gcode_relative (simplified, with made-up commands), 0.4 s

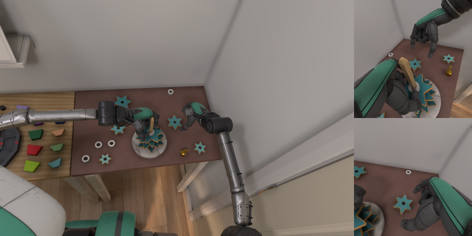R 530 -406 914, 5 40 -91, 99 -15 -1, 47, tips 15 4 124, 15 89 125, 6 44 74, -10 40 66, -22 39 59. L 468 -282 917, -24 -35 -90, -82 57 0, 16, tips 17 -25 107, 18 -67 109, 7 -45 63, -10 -43 56, -22 -41 51. Base. Camera 103 -249 1667, 49 -15 -86, -3 -99 15

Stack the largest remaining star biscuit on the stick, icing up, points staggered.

T1 G91 G1 X9.6 Y0.6 Z-18.0 A0.0 B-0.3 C-5.4 S46.9
T2 G91 G1 X32.7 Y47.4 Z18.7 A0.0 B0.0 C0.0 S19.4
T2 M100 (thumb) -0.1 0.6 -1.1
T2 M100 (index) -0.5 -1.7 -0.5
T2 M100 (middle) 0.0 0.8 8.8
T2 M100 (ring) 0.3 2.5 5.4
T2 M100 (little) 0.4 1.8 4.5
